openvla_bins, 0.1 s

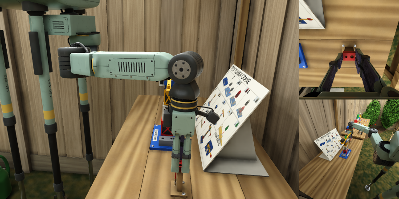R 79 159 615, -1 95 31, -10 31 -95, 33. Base. Camera 1173, 1 -95 -31

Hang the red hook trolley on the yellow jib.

128 125 127 128 128 128 58 128 128 128
